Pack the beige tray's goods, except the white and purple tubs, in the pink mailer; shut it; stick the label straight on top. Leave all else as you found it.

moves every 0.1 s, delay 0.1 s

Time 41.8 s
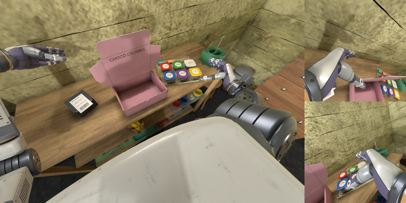C557 R567585354428536559550467580096t515488623i521606624m504606625r487607622l472604602e581616234 L406559345577544547560476424096t515512623i521394624m504394625r487393622l472396602e389594248 E470558

hold
R500498500 L500498500
R500494500e500494500 L500494500e500494500
R500488500e499488500 L500488500e500488500
R500483500e499482499 L500483500e500482499
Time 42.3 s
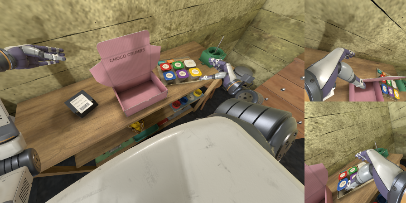C557 R567584354428536559550467580096t515488623i521606624m504606625r487607622l472604602e581617234 L406559345577544547560476424096t515512623i521394624m504394625r487393622l472396602e389595248 E470558

R500479500e501479500 L500478500e500479500
R500473500e503477502 L500473500e499475502
R500473500e502478502 L500474500e499476502
R500477500e501479501 L500477500e500478501
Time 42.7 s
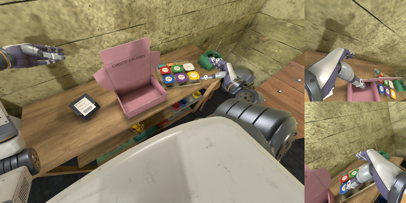C557 R567583354428536559550467580096t515488623i521606624m504606625r487607622l472604602e582616235 L406557345577544547560476424096t515512623i521394624m504394625r487393622l472396602e389593249 E470558

R500479500e500479500 L500479500e500479500
R500479500e500479500 L500479500e500479500
R500480500e499479500 L500480500e500480499
R500480500e499479500 L500480500e500480500
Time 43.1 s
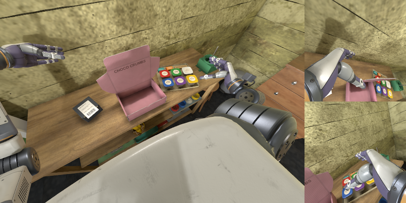C557 R568583354428537559550467580096t515488623i521606624m504606625r487607622l472604602e582616235 L406557345577544547560476424096t515512623i521394624m504394625r487393622l472396602e389593249 E470558

R500479500e500479500 L500479500e500479500
R500478500e500479500 L500478500e500479500
R500479500e500479500 L500479500e500479500
R500480500e500479500 L500480500e500479500
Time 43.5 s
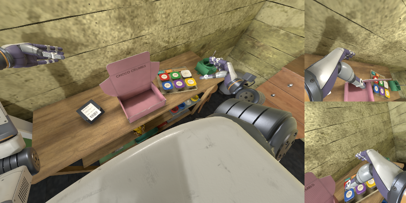C557 R568583354428536559550467580096t515488623i521606624m504606625r487607622l472604602e582617235 L406557345577544547560476424096t515512623i521394624m504394625r487393622l472396602e389594249 E470558

R500481500e500479499 L500481500e500480499
R500480500e499479499 L500480500e500480499
R500479500e499479500 L500479500e500479500
R500478500e500479500 L500478500e500478500
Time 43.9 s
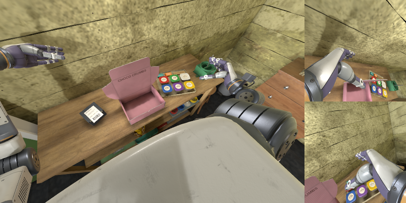C557 R567583354428536559550467580096t515488623i521606624m504606625r487607622l472604602e582617235 L406557345577544547560476424096t515512623i521394624m504394625r487393622l472396602e389595249 E470558

R500481500e499479499 L500481500e501480499
R500486500e497480497 L500486500e502484497
R500492500e497487498 L500492500e501490498
hold
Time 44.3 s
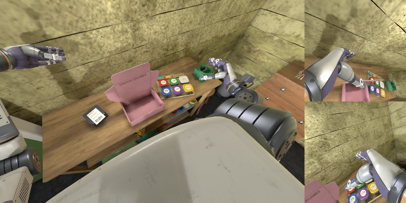C557 R567585354428536559550467580096t515488623i521606624m504606625r487607622l472604602e581616234 L406559346577544547560476424096t515512623i521394624m504394625r487393622l472396602e389595248 E470558

hold
hold
hold
hold
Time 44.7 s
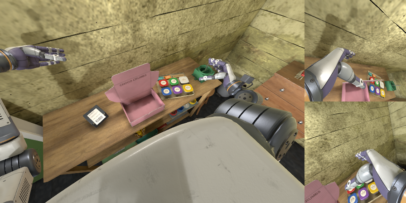C557 R567585354428536559550467580096t515488623i521606624m504606625r487607622l472604602e581616234 L406559345577544547560476424096t515512623i521394624m504394625r487393622l472396602e389594248 E470558

B500499500
B500495499
B500490497
B500484496
B500477495
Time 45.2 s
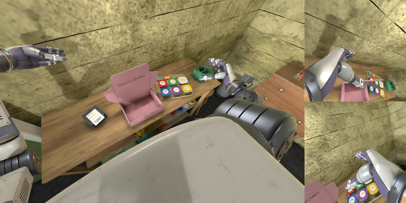C557 R568584354428537560550467580096t515488623i521606624m504606625r487607622l472604602e581616234 L406559346577543547560476424096t515512623i521394624m504394625r487393622l472396602e390594249 E470558

B500471494
B500467492
B501462491
B501456490
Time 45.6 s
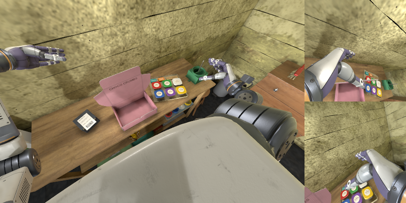C557 R568584354428536559550467580096t515488623i521606624m504606625r487607622l472604602e581616234 L406559346577544547560476424096t515512623i521394624m504394625r487393622l472396602e389594248 E470558

B501452489
B502448488
B503444487
B503440486
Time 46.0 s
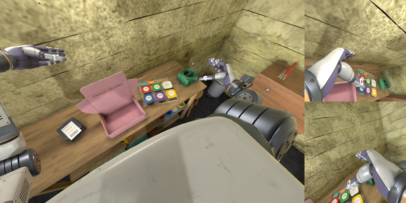C557 R568584354428536559550467580096t515488623i521606624m504606625r487607622l472604602e578616233 L406559346577544547560476424096t515512623i521394624m504394625r487393622l472396602e386594246 E470558

B504437485
B505435485
B506432484
B507431484
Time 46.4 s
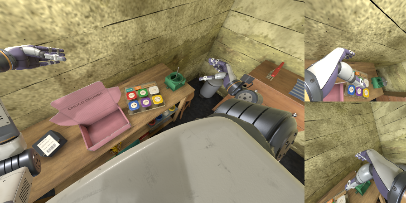C557 R568584354428536559550467580096t515488623i521606624m504606625r487607622l472604602e578616232 L406559346577544547560476424096t515512623i521394624m504394625r487393622l472396602e386594245 E470558

B508429484
L501500500 B509429484
B510427483
B511427483
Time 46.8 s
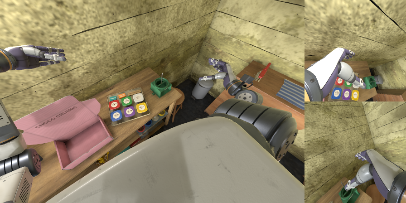C557 R568584354428536559550467580096t515488623i521606624m504606625r487607622l472604602e581616234 L406559345577544547560476424096t515512623i521394624m504394625r487393622l472396602e389595248 E470558

B512429483
B512431483
B513432484
B514434485
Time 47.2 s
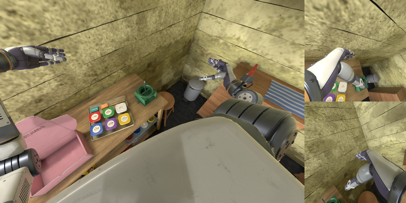C557 R567585354428536559550467580096t515488623i521606624m504606625r487607622l472604602e580616234 L406559345577544546560476424096t515512623i521394624m504394625r487393622l472396602e388594248 E470558

B514436485
B514440485
B514443486
B513446487
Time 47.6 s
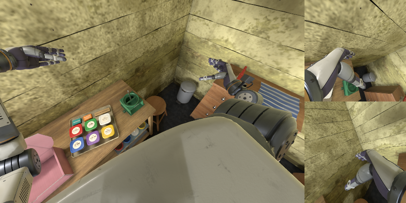C557 R567585354428536559550467580096t515488623i521606624m504606625r487607622l472604602e580616234 L406559345577544546560476424096t515512623i521394624m504394625r487393622l472396602e389594248 E470558

B513450488
B513455489
B511459491
B510465492
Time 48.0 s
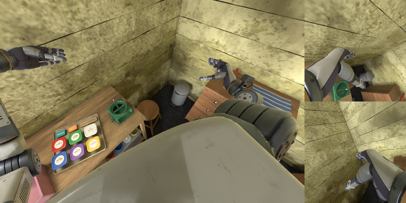C558 R567585354428536559550467580096t515488623i521606624m504606625r487607622l472604602e580616233 L406559345577544546560476424096t515512623i521394624m504394625r487393622l472396602e389594248 E470558

B510470493
B508475494
B506480495
B504485496
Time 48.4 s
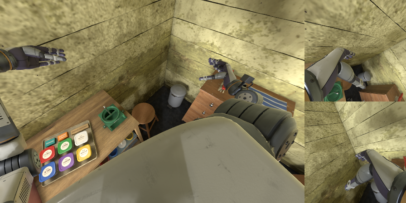C557 R567585354428536559550467580096t515488623i521606624m504606625r487607622l472604602e580616233 L406559345577544546560476424096t515512623i521394624m504394625r487393622l472396602e388594247 E470558

B503491498
hold
hold
hold
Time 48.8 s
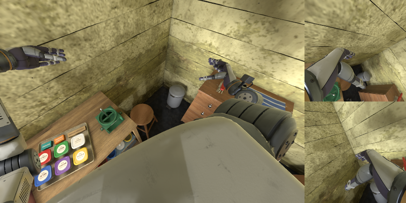C557 R567585354428536559550467580096t515488623i521606624m504606625r487607622l472604602e581616234 L406559345577544547560476424096t515512623i521394624m504394625r487393622l472396602e389594248 E470558

hold
hold
hold
hold
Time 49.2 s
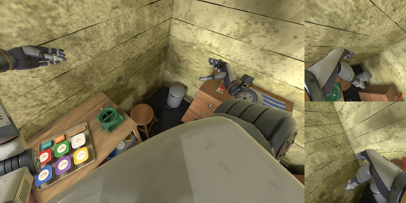C557 R567585354428536559550467580096t515488623i521606624m504606625r487607622l472604602e580616234 L406559345577544547560476424096t515512623i521394624m504394625r487393622l472396602e389594248 E470558

hold
hold
hold
hold
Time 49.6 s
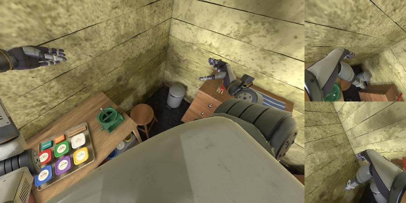C557 R568584354428536559550467580096t515488623i521606624m504606625r487607622l472604602e581616234 L406559345577544547560476424096t515512623i521394624m504394625r487393622l472396602e389594248 E470558

E507500
E528499
E558497
E591495
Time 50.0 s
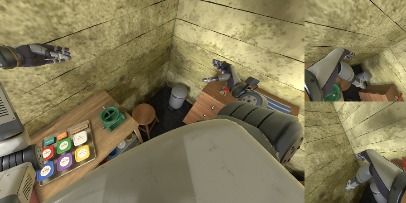C557 R579585346435536566557467575096t515488623i521606624m504606625r487607622l472604602e580616226 L418559354581544539552476418096t515512623i521394624m504394625r487393622l472396602e391595259 E475558

E619493
E638492
E645492
E639493
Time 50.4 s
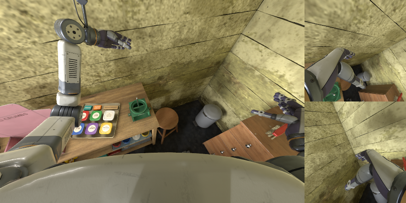C555 R627585286479536591588467533096t515488623i521606624m504606625r487607622l472604602e564616183 L493560378589544490501476403096t515512623i521394624m504394625r487393622l472396602e421595311 E507556

E621494
E594495
E559497
hold
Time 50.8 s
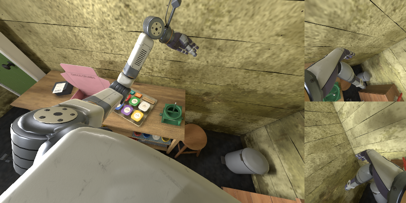C554 R637585227519536591594467494096t515488623i521606624m504606625r487607622l472604602e537617160 L554560366577544454461476411096t515512623i521394624m504394625r487393622l472396602e460595336 E532555

hold
hold
hold
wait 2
L499500496t500497501i500503501m500504500r500504500l500502501
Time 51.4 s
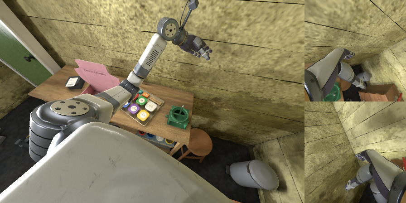C554 R637586218525536590594467487096t515488623i521606624m504606625r487607622l472604602e533617157 L563560362574544449455476414096t515512623i521394624m504394625r487393622l472396602e467596338 E536554

L497500490t500489501i500512501m500512500r500512500l500509505
L494500481t500488501m500512500r500512500l500508504
L491500473t500488500i500511500m500512500r500512500l501507503
L489500465t500489500i500511500m500512500r500512500l501511503
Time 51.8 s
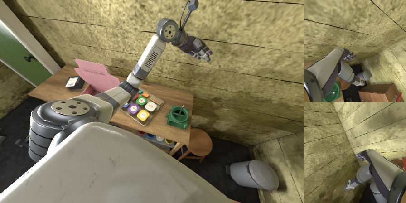C554 R637586218525536590594467487096t515488623i521606624m504606625r487607622l472604602e532617157 L561560356574544449455476414080t515501625i521406626m504405625r488405622l472405607e465598336 E536554

L487500459t500488500i500512500m500512500r500512500l500513502
L486500456t500487500i500511500m500512500r500512500l499511500
L486500457t500489500i500511500m500512500r500512500l499507499
L488500462t500491500i500505500m500505500r500505500l500501499
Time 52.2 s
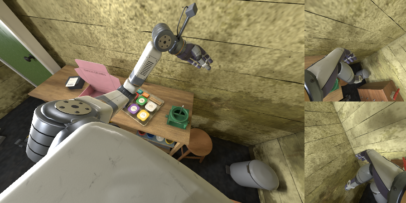C554 R637585218525536590594467487096t515488623i521606624m504606625r487607622l472604602e533617157 L555560339574544449455476414052t515486625i521420626m504420625r488420622l473421610e462603333 E536554

L491500469t500498500i500505500m500505500r500504500l500503500
L494500478t500497500m500502500r500502500
L496500487t500497499i500504499
L498501494t500498500i500501500
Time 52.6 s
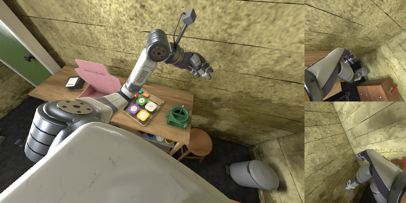C554 R637585218525536590594467487096t515488623i521606624m504606625r487607622l472604602e533617157 L552560327574544449455476414040t515481625i521426626m504426625r488426622l472424609e461605331 E536554

hold
L500500500
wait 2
L499500502500499500500
L496503508499497500500e498504496
